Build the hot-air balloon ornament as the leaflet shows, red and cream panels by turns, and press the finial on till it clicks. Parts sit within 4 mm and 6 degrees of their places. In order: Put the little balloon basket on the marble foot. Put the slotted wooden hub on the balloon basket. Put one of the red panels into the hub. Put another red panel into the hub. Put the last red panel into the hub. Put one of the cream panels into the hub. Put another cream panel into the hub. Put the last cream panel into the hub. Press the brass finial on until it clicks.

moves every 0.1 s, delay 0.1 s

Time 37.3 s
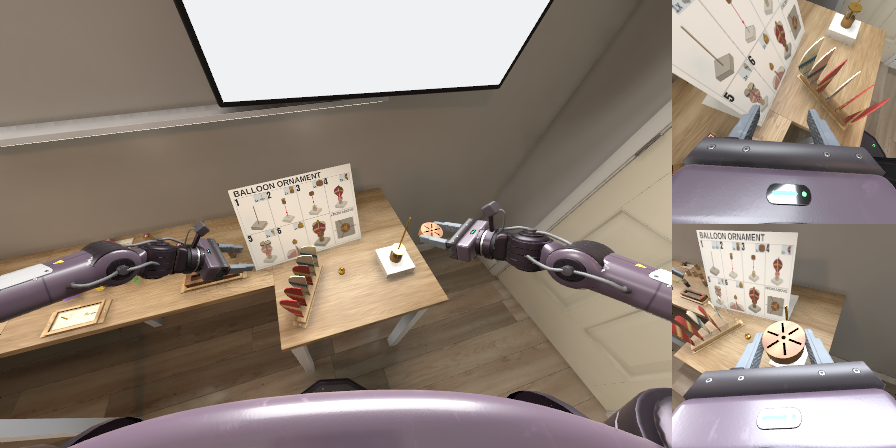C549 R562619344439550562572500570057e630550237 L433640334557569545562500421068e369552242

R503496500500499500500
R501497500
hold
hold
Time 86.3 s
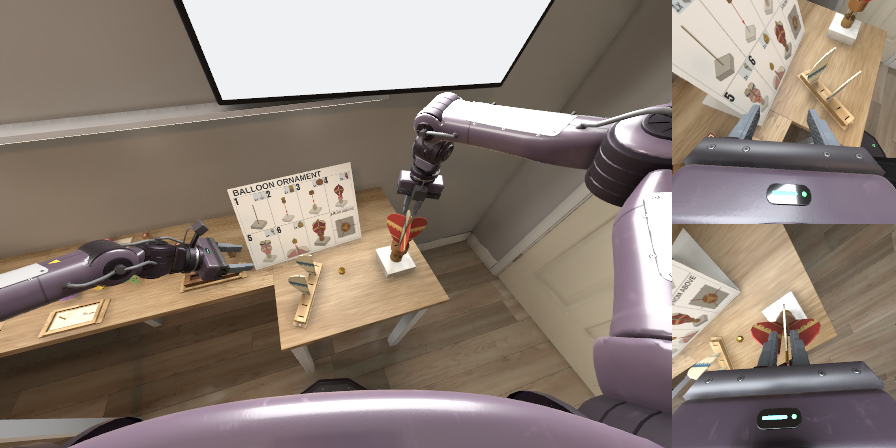C550 R553620364500600501598500480017e588533299 L433639333557569545562500421068e369551241

R454497499499476499500
R446511499499472499500
R444516498499471500500
R446517494499471500500
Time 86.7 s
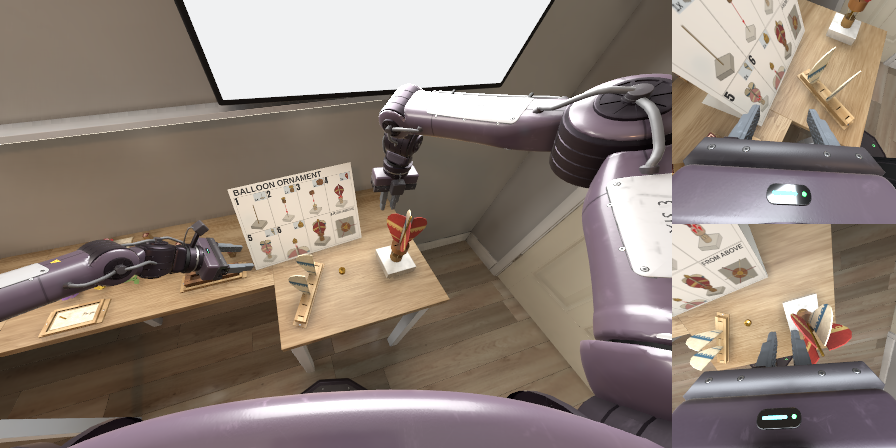C550 R530620364501600499598499522020e570529304 L433639333557569545562500421068e369551241

R448517491500471500500
R449517487500471501500
R449517482500470500500
R451517478500470500500
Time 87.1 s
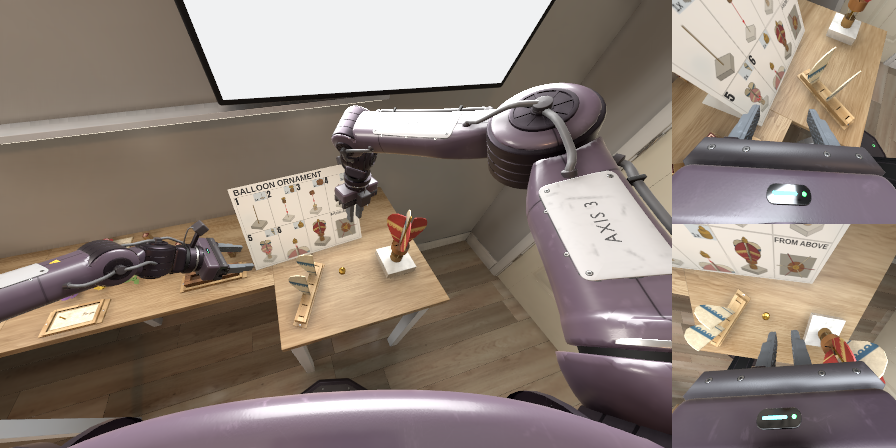C550 R510627359502600498582500558020e558532307 L433639333557569545562500421068e369551241

R452517475500471500500
R454517471500472500500
R457516470500473500500
R463514474500476500500
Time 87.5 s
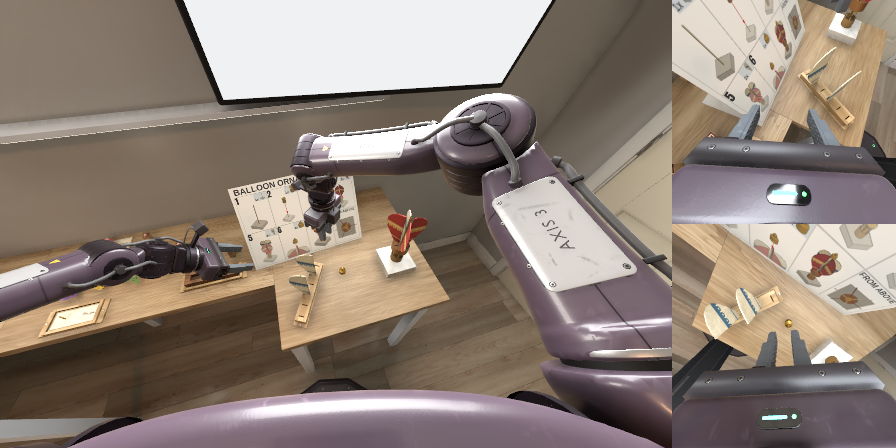C550 R488635348503600499548499588020e543534306 L433639333557569545562500421068e369551241

R470511479500481500500e474510495
R480507485499487500500e481510496
R490504490500492500500e487506497
R495502495500496500500e493504498
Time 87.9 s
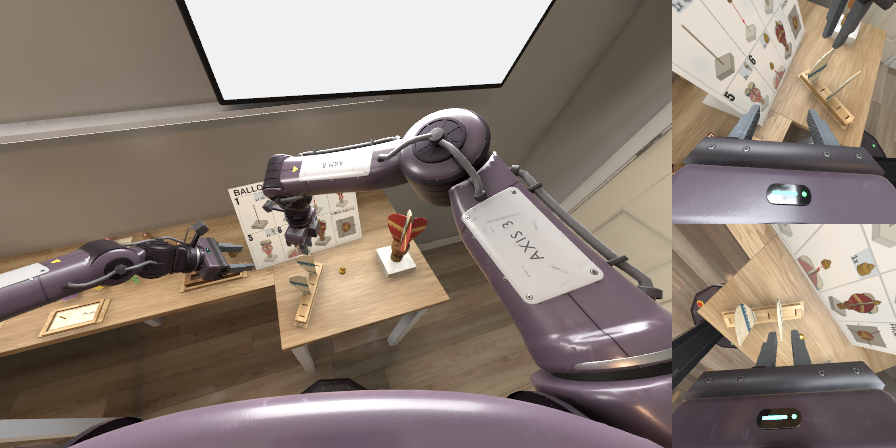C550 R476640340504600499523500597020e532538304 L434639333557569545562500421068e370551241

R498500497500498501500
hold
R501499498
hold
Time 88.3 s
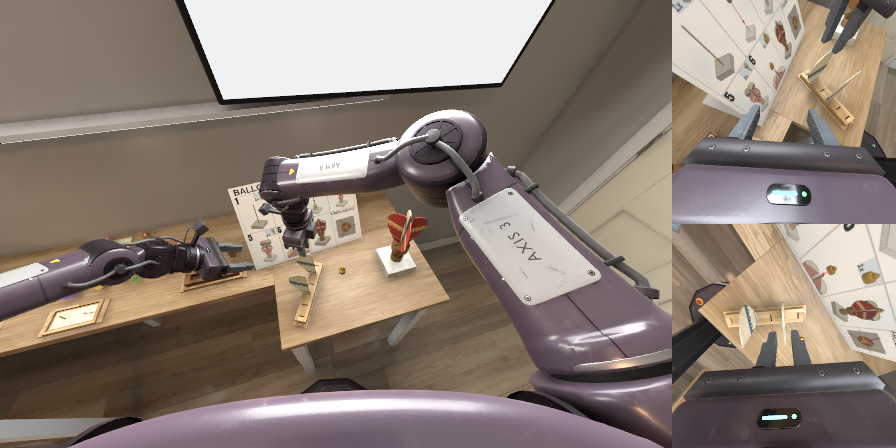C550 R475640339503600499521500598020e532538304 L433638333557569545562500421068e369551241

hold
hold
R501510499e494514500
R502521499500499499500e495522502
R502527498e493526501
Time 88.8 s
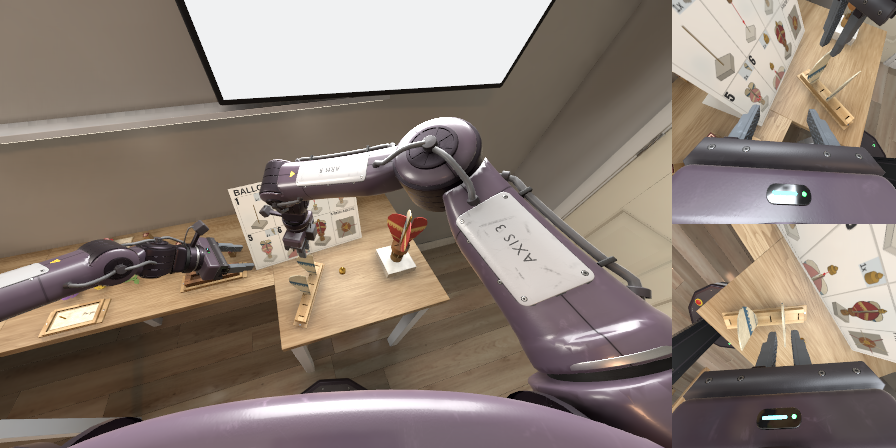C549 R475645339504600499520500598020e531543304 L433639334557569545562500421068e369551241

R502526498500500500500e495527500
R502521498
R503515499
R502507499
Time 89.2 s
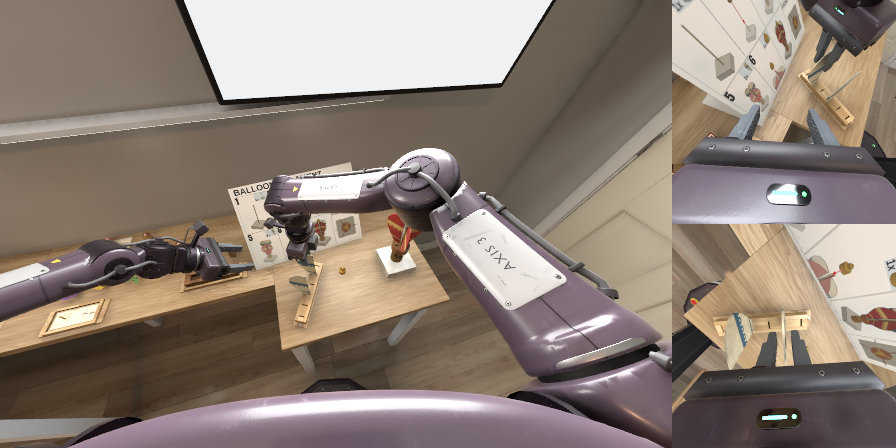C550 R475655339504600499520500598020e530551304 L433639333557569545562500421068e369551241

hold
hold
R501499498500500500480
hold
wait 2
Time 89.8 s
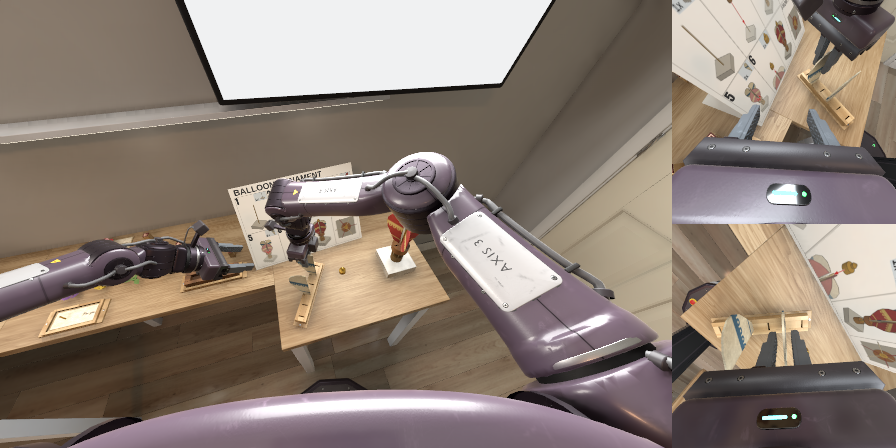C550 R475655339504600499520500598007e530551304 L433639333557569545562500421068e369551241

hold
hold
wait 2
R501486499
R501473499500501500500
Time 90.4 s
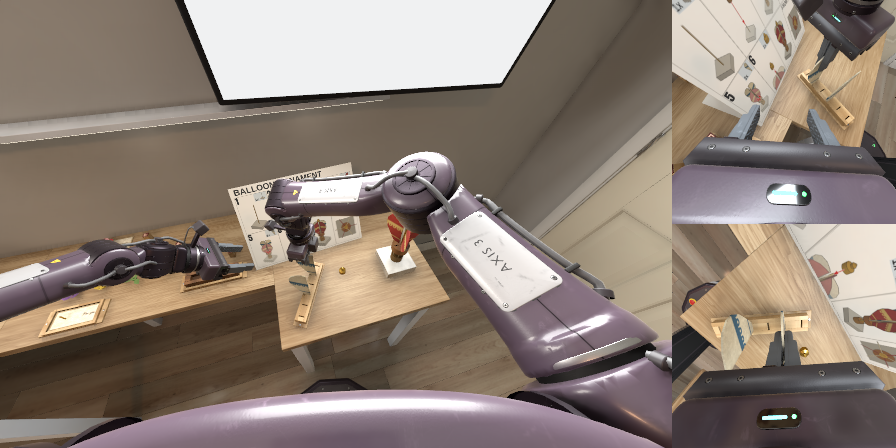C550 R475655339504600499520500598002e530550304 L433639333557569545562500421068e369551241

R506465497500506500500
R512464495500512500500
R522474493500522501500
R531487490500532501500
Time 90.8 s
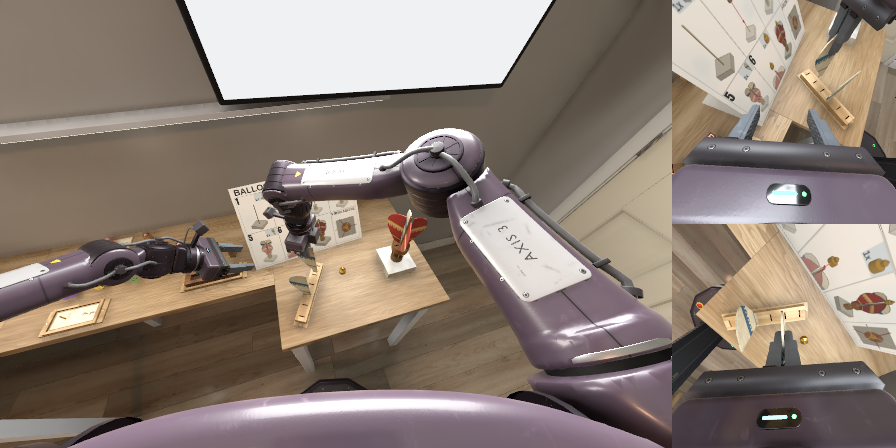C549 R479640338504600499534499594002e540542307 L434639333557569545562500421068e370551241

R535493490500536500500e537496505
R535493490500537500500e535494502
R534492489500537500500e533492500
R534492488500537500500e533493498
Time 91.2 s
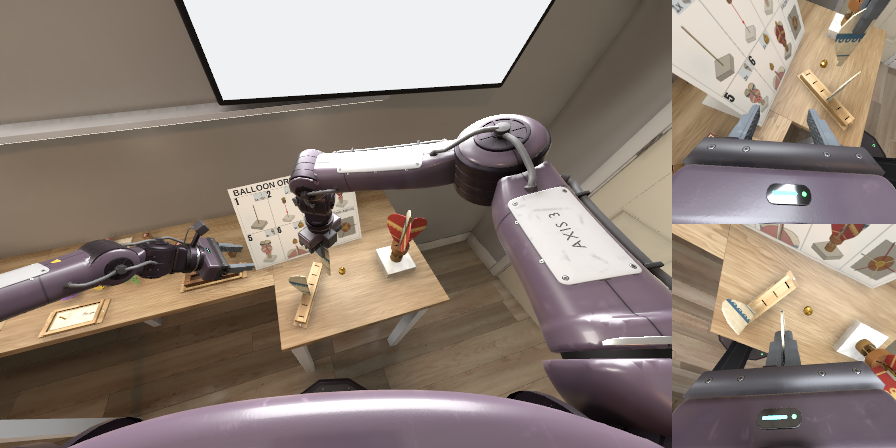C550 R493636334502600498578500563002e557539308 L433639333557569545562500421068e369551241

R535492489500537500500e535495496
R535492490500537500500e534494494
R535492490500537500500e533493492
R534493490500536500500e533499491
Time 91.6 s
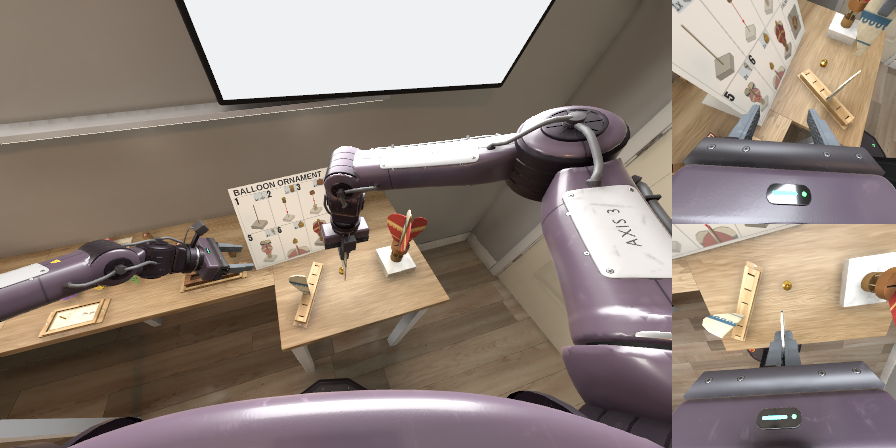C550 R508633330500600498599500511002e574536305 L433639333557569545562500421068e369551241

R534493491500536500500e530494489
R534493493500537500500e529492487
R534492496500537500500e530497486
R535493500500537500500e529502486
